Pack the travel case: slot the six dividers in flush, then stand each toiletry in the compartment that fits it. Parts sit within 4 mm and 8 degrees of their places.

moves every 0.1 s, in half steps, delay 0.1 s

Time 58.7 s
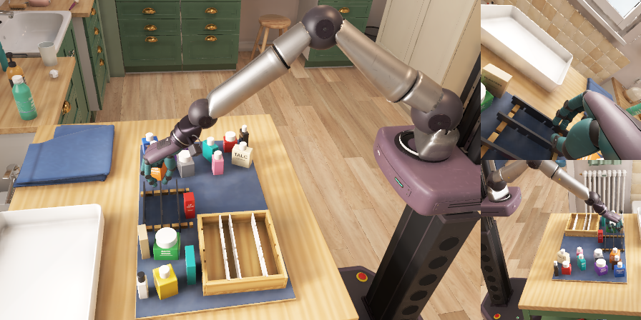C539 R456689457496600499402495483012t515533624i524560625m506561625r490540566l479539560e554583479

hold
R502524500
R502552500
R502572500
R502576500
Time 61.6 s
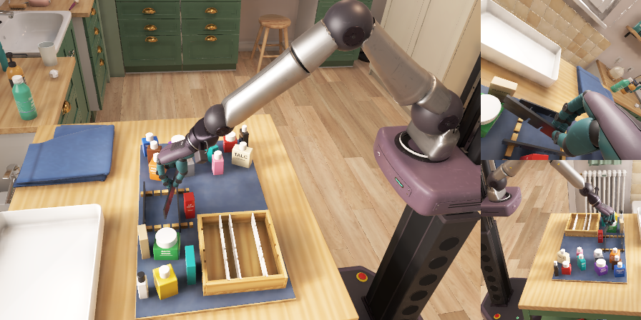C539 R469682448496600500401496515000t515538624i524553625m506553625r490540557l479540552e563570444

R568486454502554500500
R569492452502554500500e570522341
R571494453502554500500r499502499l500501500
R571496453502554500500
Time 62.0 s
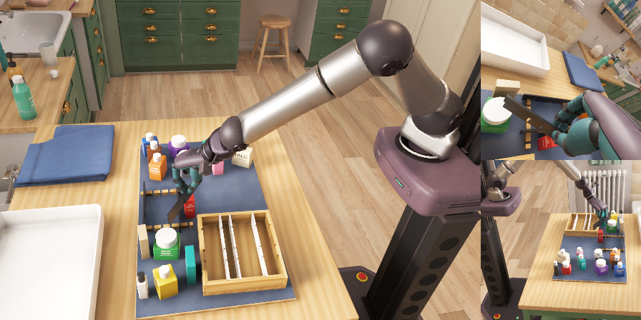C539 R480681441497600501410496543000t515538624i524553625m506553625r490541556l478541551e574572419

R571498453502554500500
R571498453502554502500
R571498453502554500500
R571498453502554500500
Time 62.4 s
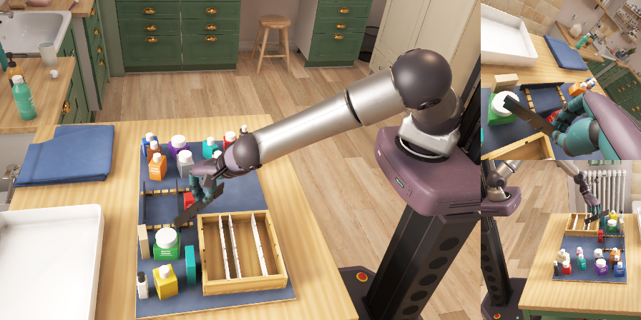C539 R491681433496600503426496567000t515538624i524553625m506553625r490543556l478542551e585577402

R571498451500554500500
R571500451500554500500
R571502453500554498500m499494497
R571514453500554498500
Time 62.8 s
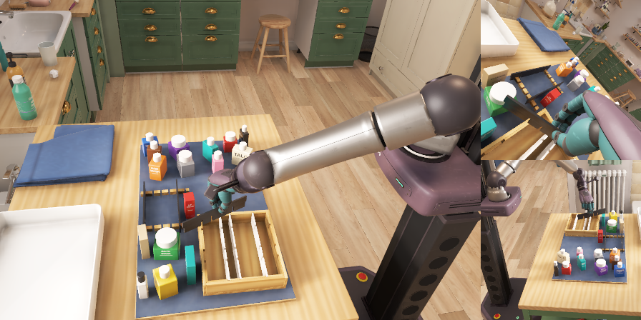C539 R502680425497600503449496586000t515538624i524553625m506553625r490543556l478542551e595583393

R570526455500552498500
R566544456500550498500
R561556461500544500500
R547554471500534500500
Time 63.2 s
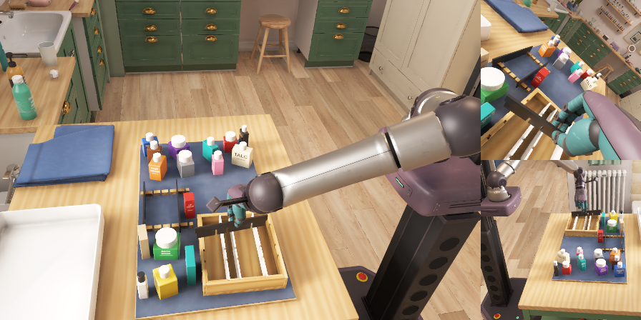C539 R512686418498600504474496597000t515538624i524553625m506553625r490543556l478542551e599589387

R534542480500524500500
R520524490
hold
hold
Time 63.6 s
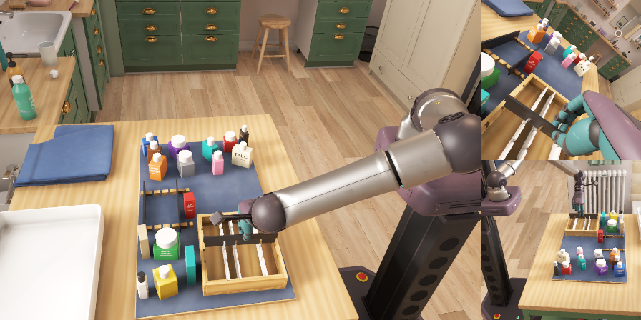C539 R516692415499600505485495599000t515538624i524553625m506553625r490543556l478542551e599594385

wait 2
R501500504
R501504504500500502500
R503506507501498506500
R503510507503498507500
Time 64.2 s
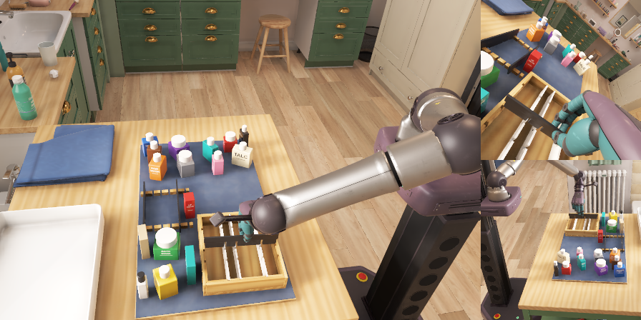C539 R516692415498600504485495599000t515538624i524553625m506553625r490543556l478542551e599594385

R503512505
R502514502501498504500
R502514502
R502514502
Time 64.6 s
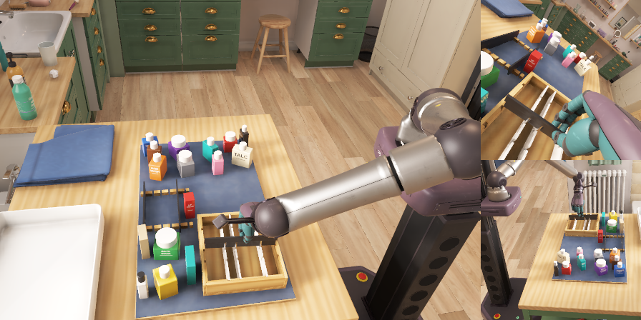C539 R516694416496600506484494598000t515538624i524553625m506553625r490543556l478542551e600596384

R502514502
R502514502
R502514502
R502512502
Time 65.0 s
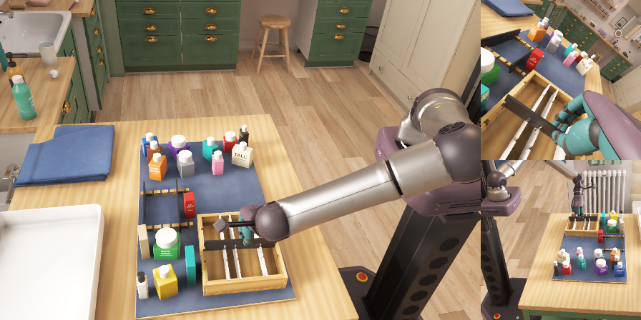C539 R516697416495600506484494598000t515538624i524553625m506553625r490543556l478542551e600598383

R502510502
hold
R502504502
R504504503
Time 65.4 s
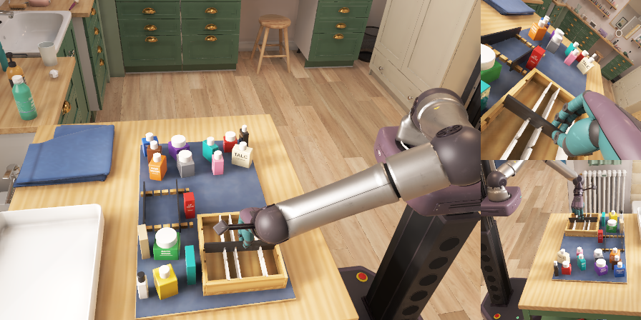C539 R516699416495600506484494598000t515538624i524553625m506553625r490543556l478542551e599599383

hold
R504504503
hold
R502502502500500498500
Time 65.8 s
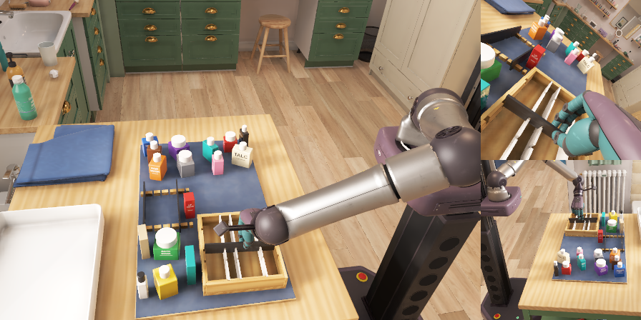C539 R517699416495600506484494598000t515538624i524553625m506553625r490543556l478542551e599599383

R502502502
R502502502501500496500t500509497
R500502502499500496500
R500502502499500494500
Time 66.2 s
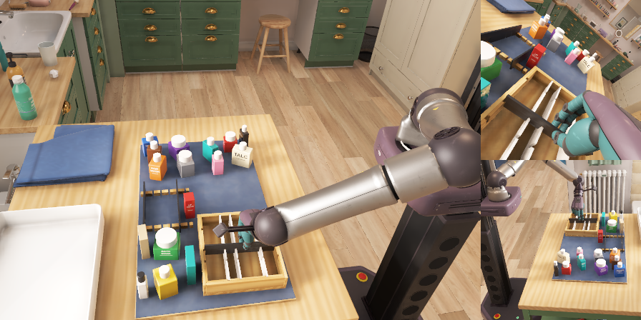C539 R517700416496600506483494598000t515538624i524553625m506553625r490543556l478542551e598599383

R500500502499500494500
hold
R500498502500500498500
hold
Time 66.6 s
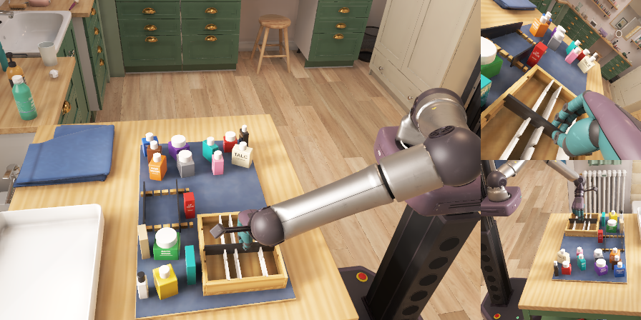C539 R516700416499600506483494598000t515538624i524553625m506553625r490543556l478542551e597599384

hold
hold
hold
hold
hold
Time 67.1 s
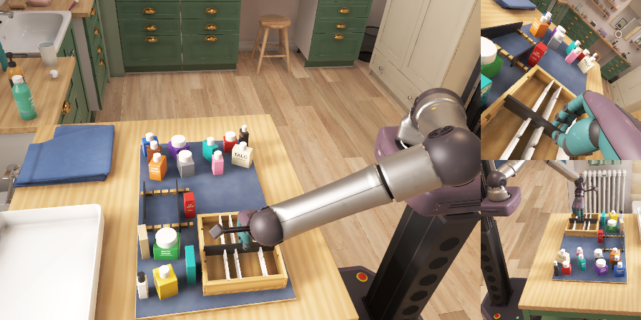C539 R516700416500600506483494598000t515538624i524553625m506553625r490543556l478542551e597600384

hold
R502500502
R502504502
R502508502
R502512502
R502512502
R502514502
